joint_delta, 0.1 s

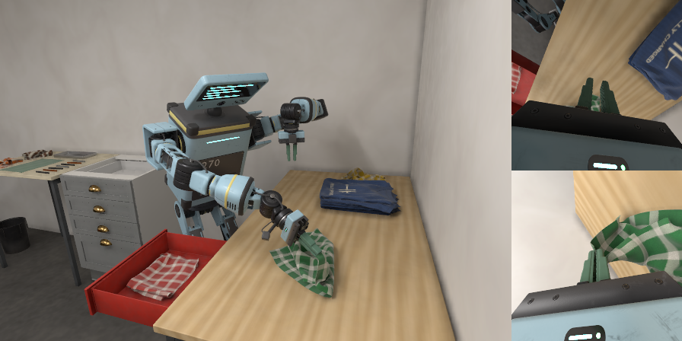R joints 106 10 -105 50 32 -33 -4, 813 -101 945, 88 9 -47, -48 13 -87, 2. L joints 138 56 -94 129 111 -94 39, 361 224 1085, 1 0 -100, 56 83 0, 15. Torso joints 439. Base. Camera 1383 -716 1448, -78 56 -29, 60 80 -5

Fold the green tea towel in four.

R487491491477479514513498 L501500501500501499500500 B500500500
